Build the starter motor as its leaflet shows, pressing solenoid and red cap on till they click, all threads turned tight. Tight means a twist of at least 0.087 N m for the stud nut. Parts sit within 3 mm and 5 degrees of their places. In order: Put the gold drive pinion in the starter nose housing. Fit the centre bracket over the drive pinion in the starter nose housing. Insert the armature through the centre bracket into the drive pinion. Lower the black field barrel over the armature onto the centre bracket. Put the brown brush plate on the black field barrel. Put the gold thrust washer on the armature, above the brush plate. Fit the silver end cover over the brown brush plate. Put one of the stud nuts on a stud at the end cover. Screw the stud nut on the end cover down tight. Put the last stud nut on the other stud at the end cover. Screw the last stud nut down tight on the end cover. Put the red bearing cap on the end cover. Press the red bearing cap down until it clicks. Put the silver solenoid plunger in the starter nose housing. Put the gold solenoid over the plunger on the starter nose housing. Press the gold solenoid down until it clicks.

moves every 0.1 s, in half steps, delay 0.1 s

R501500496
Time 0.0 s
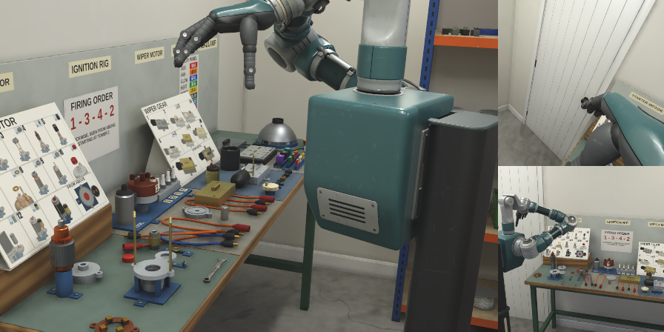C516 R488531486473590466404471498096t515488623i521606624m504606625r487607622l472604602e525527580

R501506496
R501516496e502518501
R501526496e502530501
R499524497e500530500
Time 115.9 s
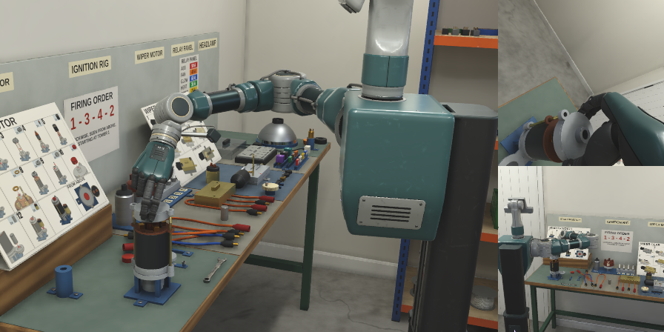C516 R452615547478598501496501400069t515502624i523586625m507586625r490543556l478542551e527560618

R502510497
R502510497
R502510497
R502510497
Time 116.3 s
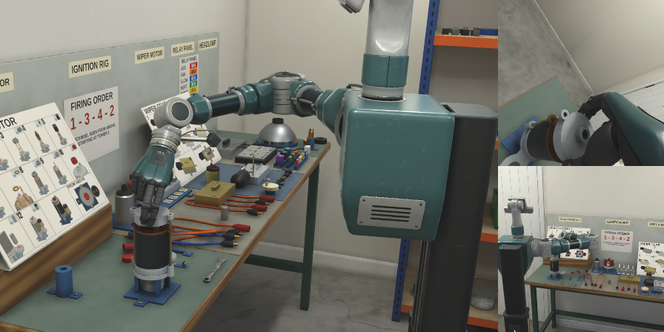C516 R452617547478598501496500400069t515502624i523586625m506586625r490543556l478542551e527560618

R502510497
R502510497
R502510497
R502510497
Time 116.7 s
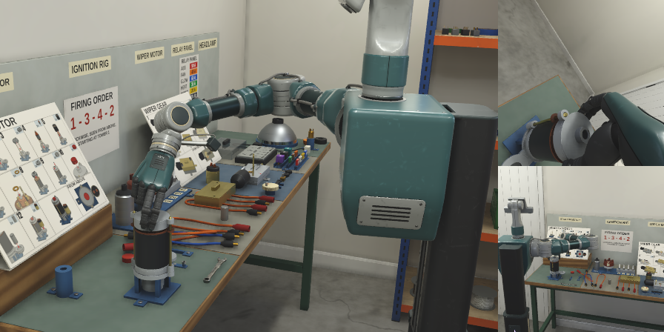C516 R452620547478598501496500400069t515502624i523586625m506586625r490543556l478542551e526561618

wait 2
R501500498t500521500i499491500m501491499
Rt500508501i500497500m500496500
Rt500499500i500501500m500501500
R502500497t500499500i500501500
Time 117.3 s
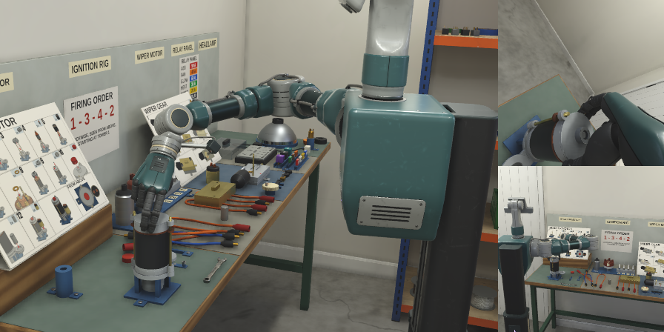C516 R452621547478598501497500400074t514499624i523587625m507587625r490543556l478542551e526562618

Rt500499500i500502500m500502500
Rt500499500i500502500m500502500
Rt500496500i500506500m500506500r500499501l500500501
Rt500493500i500511500m500511500r500498504l500498504
Rt501495500l500499503
Rt501500501r500499507l501498505
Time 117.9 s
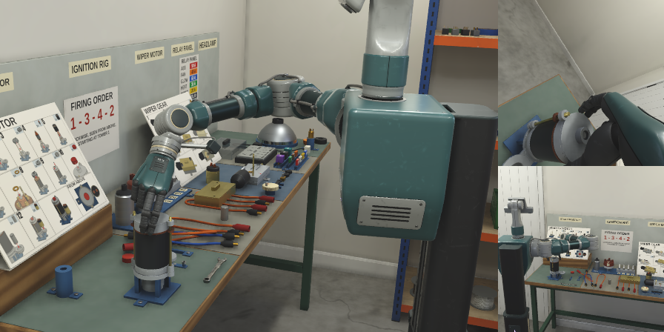C516 R452621547478598501497500400090t515492624i523598625m507597626r490541559l478540554e526562618

Rl500500503
R501488498t500502500r500499504l500500503
R501474498i501500500r500500502l500500502
R502468497r500500502
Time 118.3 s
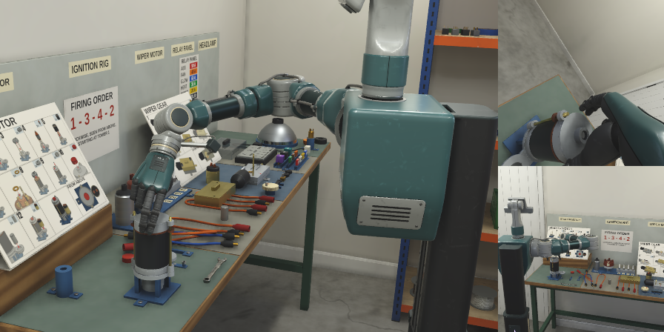C516 R452618547478597501497500400089t515495625i523599625m507599626r490540564l478540558e527561618

R502472497l501500501
R502482497l501500501
hold
hold
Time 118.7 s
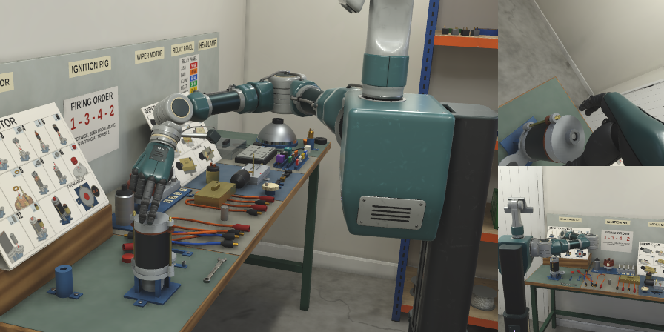C516 R452614547478598501496500400089t515495624i524599625m507599626r490540566l478539560e527560618

Rl500499501
hold
Rt500499500i499501500m499495499
Rt500497500i496503500m498476494
Rt500495499i493505499m499454475
Rt500495499i493505498m500454461
Rt500496499m500472462
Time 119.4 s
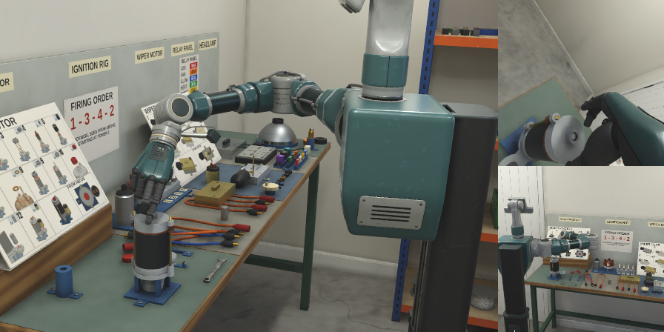C516 R452614547478598501496500400074t515490624i518604625m505554601r490540566l478539560e527560618

Rm500490476
Ri499501500m501497491
Rm501499494
hold
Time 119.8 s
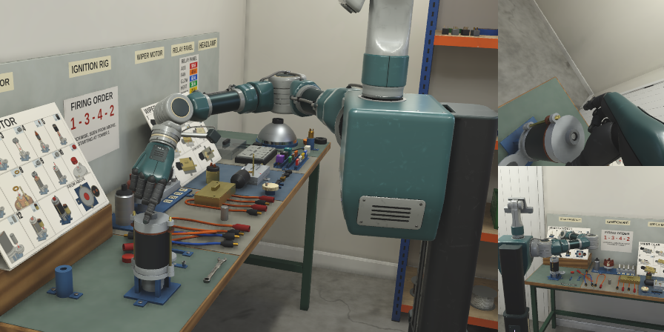C516 R452614547478598501496500400072t515488623i516606624m506543578r490540566l478539560e527560618

hold
R503480507501502498500t500504501i499496501
R505462518499504497500t500509502i499491502
R508462535499508494500t500511501i500488501
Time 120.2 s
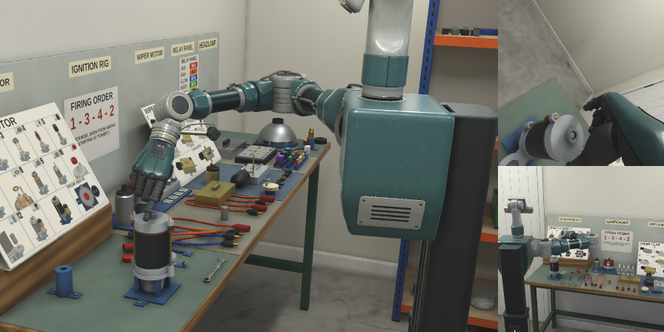C516 R452611549479598502495500400065t515492624i515601625m506543575r490540566l478539560e528559618

R512476550498510492500t500512500i500486496
R512484557498512489500t500510495i500489492e530488509
R511486558498512489500t500510490i500489485
R510486556498512492500t500512483i501489486
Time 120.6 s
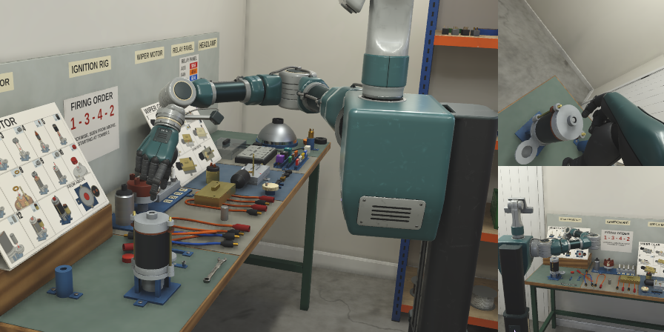C516 R454607560486599502487500401041t515507620i515583617m506543575r490540566l478539560e534557621

R510486556498512492500t501510486i502489491
R510486556500512490500t501512492i502490497
R511488558500512490500t501510497i501490499
R512492557500512490500t501511499i500495500
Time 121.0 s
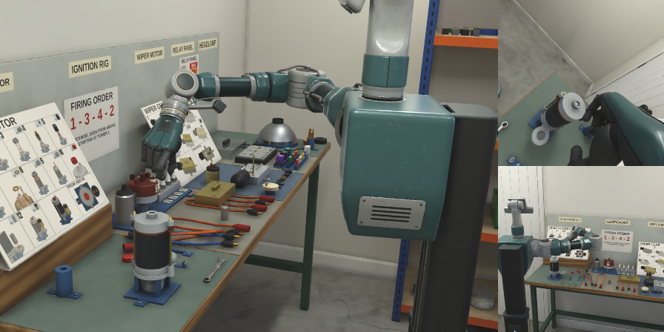C516 R456604573493600502478500402020t517521607i517569608m506543575r490540566l478539560e539557622

R510500556498510489500i500495500
R509514550498510492500t500498499i501498499m500500499l501500499
R508532542500508493500t499494500i500498500l501500500
R508546527501506496500t500499500
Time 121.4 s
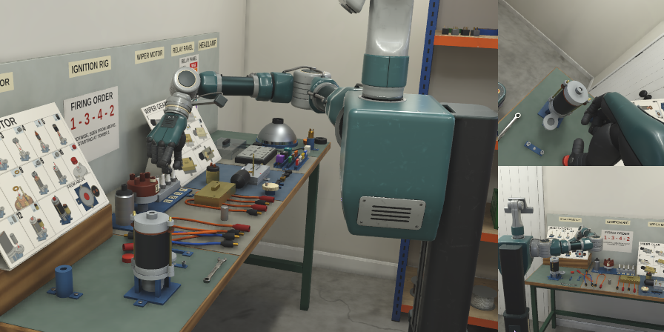C516 R458607584499600501471500404015t517524606i518565607m507543574r490540566l479539559e542558623

R505554513499504497500e501508503
R503560502t501504500e497506501
R502560497t500501500i500498500
R502560497t500506498i501493497m500501498r500500498l500501498
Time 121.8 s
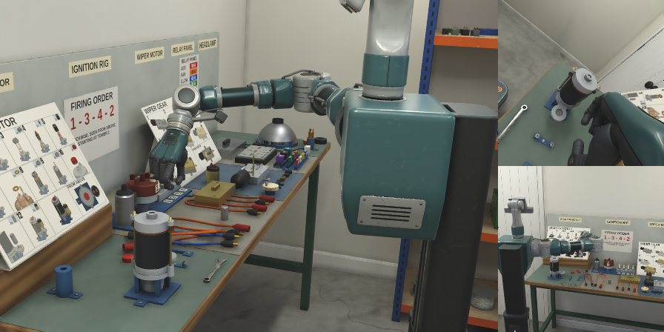C516 R458620586501600500470500405013t517526606i517565608m507543574r490540566l479539560e542560623

R501560498t500501500i500499500m500501501r500499500l500501500
R501560498t501501501i500502501r500500501
R502560497r500500501l500500501
R502560497
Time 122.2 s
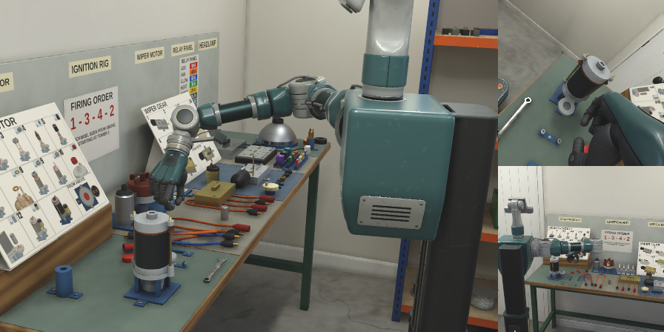C516 R458633586501600500470500405011t518529607i518564608m507544575r490540566l479540560e541564623

R504558498
R504558498
R502558497
R501552498e485510494
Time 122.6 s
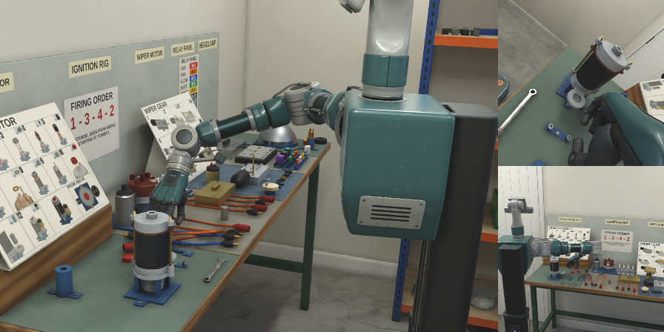C516 R458646586501600500470500405011t518529607i518565608m507544575r490540566l479540560e538568622

R501542498e485510494
R501522498
hold
hold
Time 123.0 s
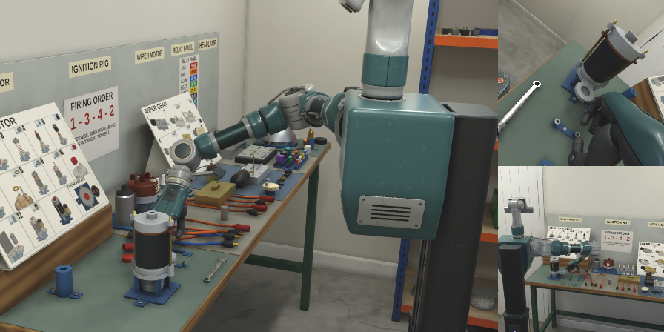C516 R458652586501600500470500405011t518529607i518565608m507544575r490540566l479540560e536569621

hold
R490512493
R479526488502498501500
R473538484
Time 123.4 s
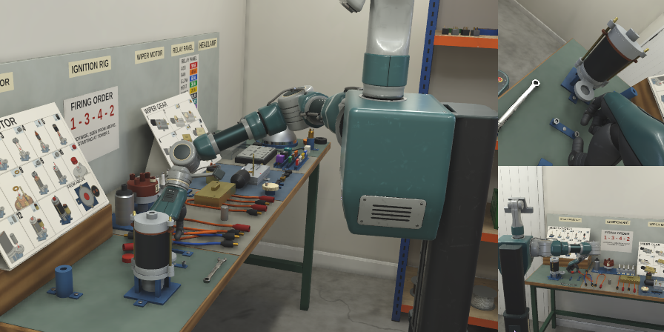C516 R456654585500600500470500404011t518529607i518565608m507544575r490540566l479540560e534571620

R474542485
R485540490
R496530495
R502516497
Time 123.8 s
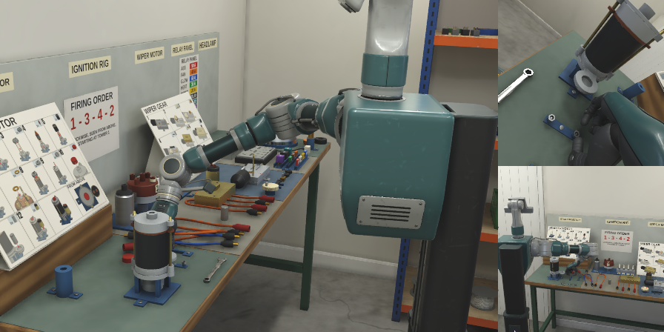C516 R452663583501600500471500404011t518529607i518565608m507544575r490540566l479540560e528575617

R502504497
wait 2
Rt499503500i500497500
Rt499505500i500495500
Ri501495500
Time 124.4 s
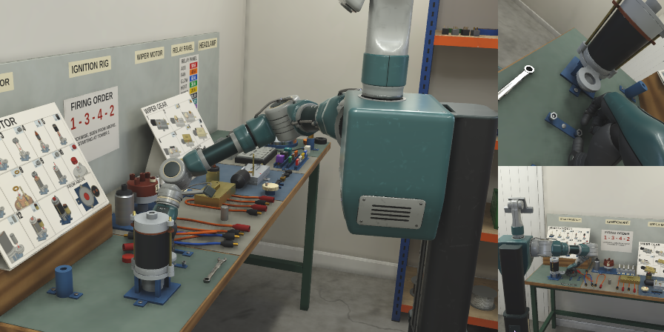C516 R452663583500600500471500404009t518530607i518563608m507544575r490540566l479540560e528576617

Rt500503500i500495500
Ri500495500
Rt500502500i500495500
Rt500502499i501494499
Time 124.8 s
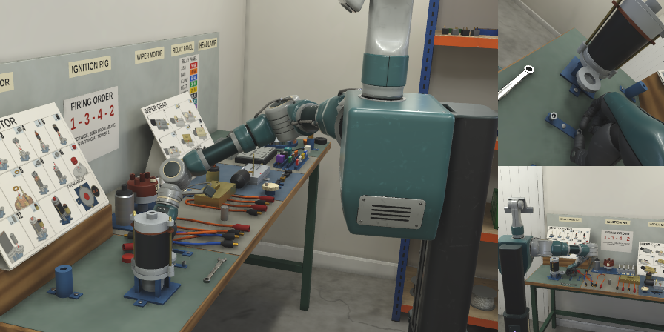C516 R452663583500600500471500404001t517534607i518557608m507544575r490540566l479540560e528576617

Ri500497499
Rt501501498m500500499
Rt501503498i501497498m500500497r500500497l500500498
hold
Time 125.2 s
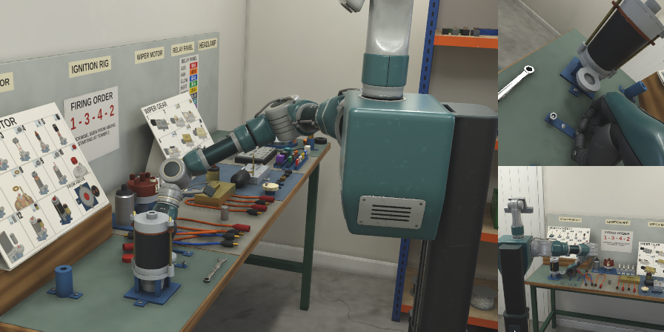C516 R452663583500600500471500404000t517534606i519555608m507544574r490540566l479540560e528576617

Rt501505498i501495497m500500497r500500497l501500497
Rm500500497r500500497
Rm500500497l501501498
Rm500500497r500500497l501501498
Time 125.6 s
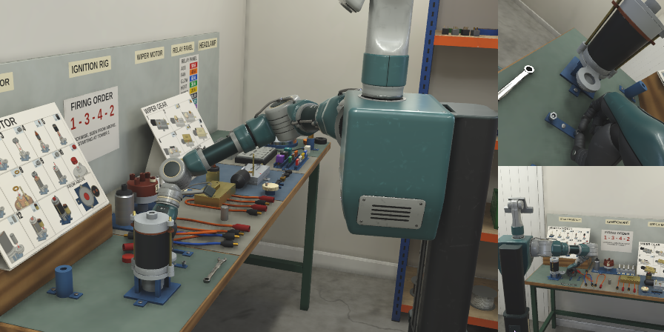C516 R452663583500600500471500404000t518534606i519555608m507544570r490540562l479540556e528576617

R502496497
R502482497m500500497r500501497l500500498
R501462498
R501438498t500505498m500500497r500501497l500500498e510472510
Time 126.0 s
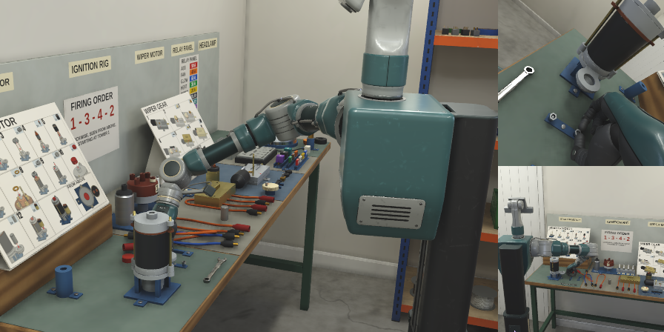C516 R452661583500600500471500404000t518534606i519554608m507544567r490541559l479541554e529574617

R502422497e514464512
R502412497i501495498m500501497r500501498l500501498e512464511
R501410498t500504498i501497498m500501499r499502499
R499410497t500503499i500497499m500500501r499501501l500500501
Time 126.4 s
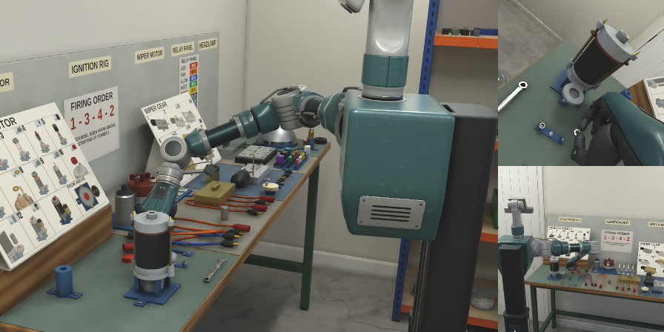C516 R452645583500600501471501404000t518535607i519554608m507545563r490542556l478541552e533567620

R501410496499498497500m500499503r500500503
R499410487499492497500m500499503l501499502
R493414475500482500500m500500503r500499502l501499502
R486430454500466500500e457480485
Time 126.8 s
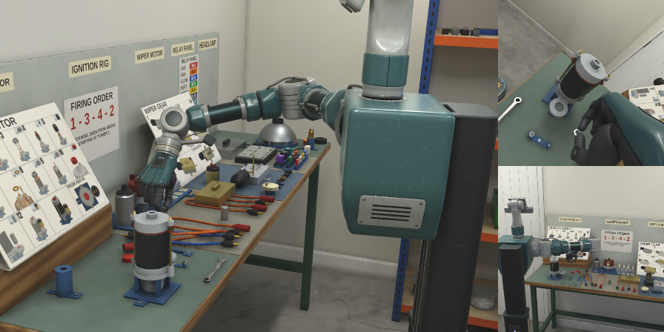C516 R452626582501600501474501403000t517535607i519554608m507544566r490542559l479540553e533562620

R480450438500452500500e432484472
R477470428500446500500e418490463
R476482425500442500500
R477488424500442500500
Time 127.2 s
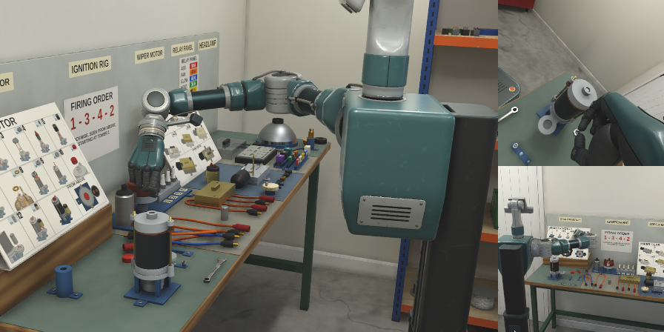C516 R447617569500600501508501400000t517535607i519554608m507544568r490541560l479540554e518559613

R477490424500442500500
R478492429501444498500
R481494436501450498500e428498436
R487508452500464500500e449500450
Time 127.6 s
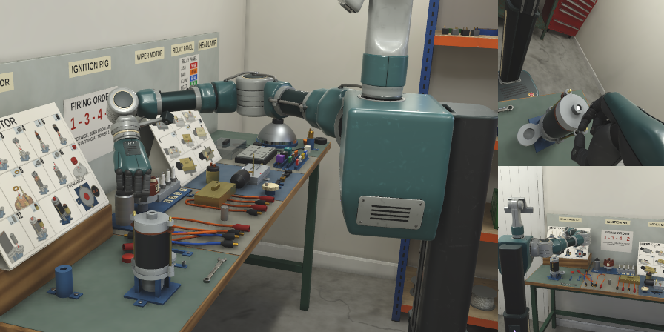C516 R442615554501600502548501412000t517535607i519554608m507544568r490541560l479540554e501560600

R493518471500478500500
R501516488
R502506497
hold
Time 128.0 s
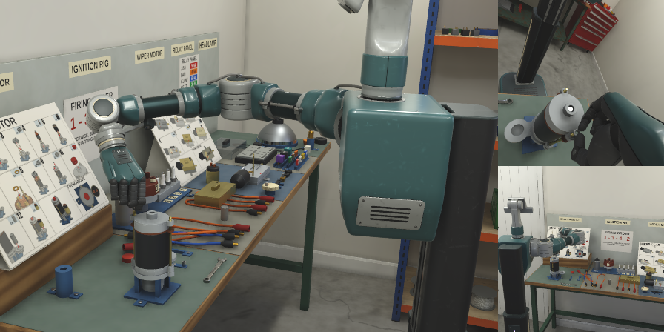C516 R441618549501600502560501420000t517535607i519554608m507544568r490541560l479540554e498560596

hold
hold
R501500496502500497500
hold
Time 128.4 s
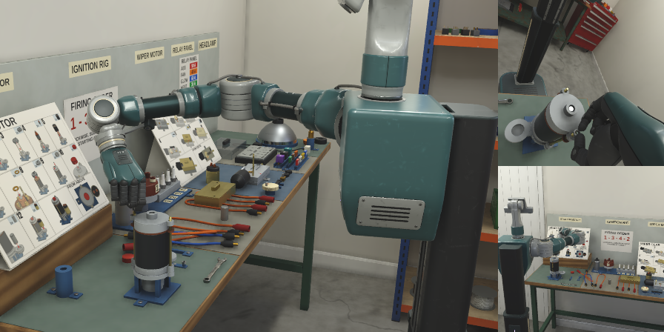C516 R441618549502600502560501420000t517535607i519554608m507544568r490541560l479540554e497560596

R502500497502500497500
R503498499502500497500
R501498498503500495500
R501498496503500495500
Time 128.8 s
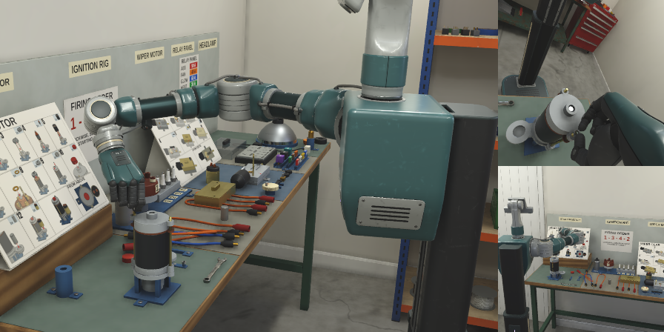C516 R441618550505600504560500420000t517535607i519554608m507544568r490541560l479540554e496560594

R502500494502500497500
R502500497502500497500
R504500498502500497500
R502498497502500497500
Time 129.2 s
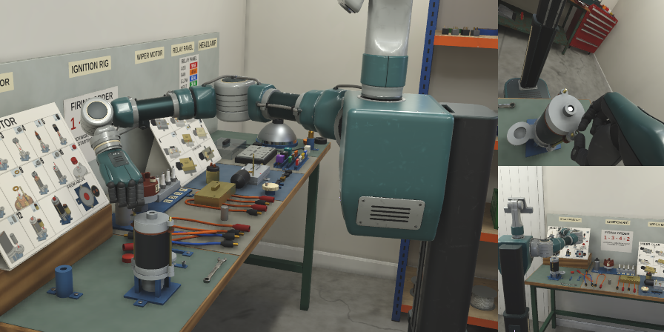C516 R441618549507600505560500420000t517535607i519554608m507544568r490541560l479540554e495561593

R502498497502500497500
R502500497503500495500
R502500497
R502500497501500496500
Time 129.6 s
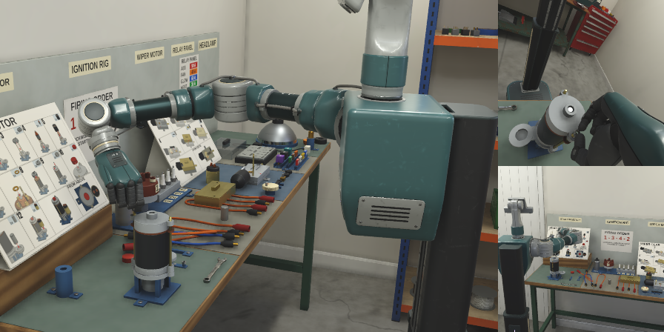C516 R441618549510599507560500420000t517535607i519554608m507544568r490541560l479540554e494561591

R501498498501500496500
R502500497502500497500
R502500497503500495500
hold
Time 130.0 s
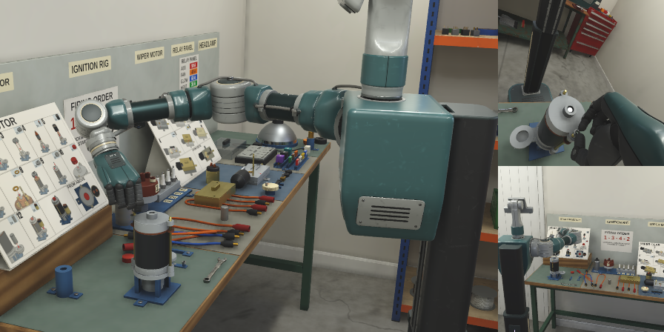C516 R441618549514599508560498420000t517535607i519554608m507544568r490541560l479540554e492561590

R501498496502500497500
R502500497502500497500
R502500497503500495500
hold
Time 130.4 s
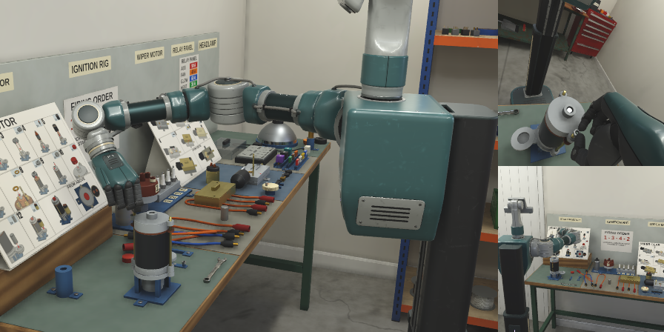C516 R441618549517598510560498420000t517535607i519554608m507544568r490541560l479540554e491561588

R502500497502500497500
R502500497502500497500
R502500497502500497500
hold
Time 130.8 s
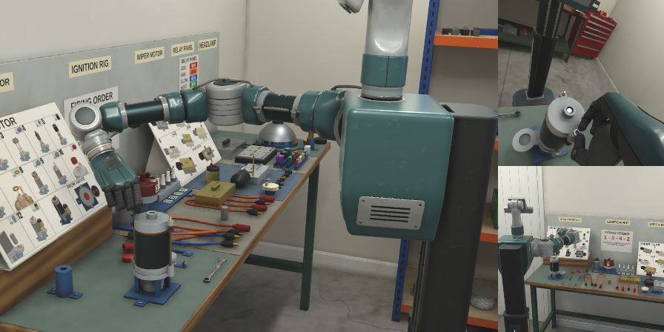C516 R441618549519598511560498420000t517535607i519554608m507544568r490541560l479540554e490561587

R504498498501500498500
hold
hold
hold
R501500498
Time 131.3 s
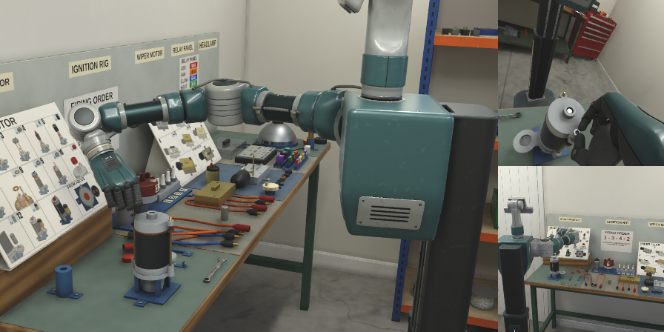C516 R441618549520597512560497420000t517535607i519554608m507544568r490541560l479540554e490561586

R501500498501500503500
R502500497499500504500
hold
R504500498498500503500
R502502497
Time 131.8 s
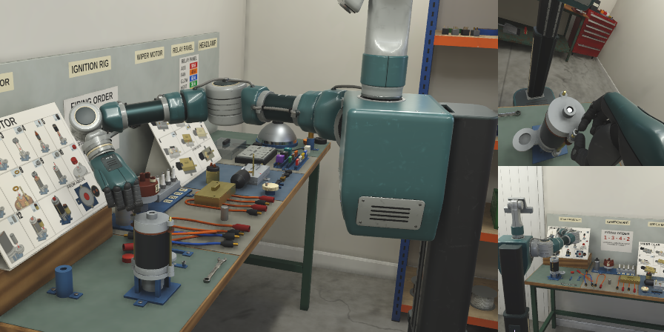C516 R441618549518598511560498420000t517535607i519554608m507544568r490541560l479540554e491561588

R502504497
R502506497t500502499i500497499r500500501
R504508498t500502499
R504498498i500498499
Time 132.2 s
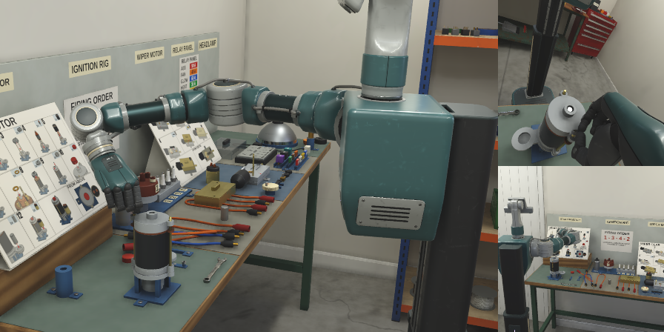C516 R441619549517598510560498420000t518537605i519552607m507544568r490541560l479540555e491562588

Rm500500499r500501499l500501499
Ri500498499
Rt500502500
Rr500500499
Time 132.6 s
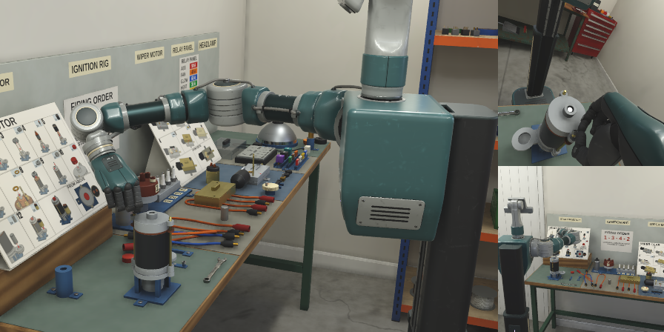C516 R441619549517598510560498420000t518538605i519551607m507544567r490542560l478541554e491562588

hold
R501498498i500498499
R501494498t500502499
R501488498i500497499m500500499
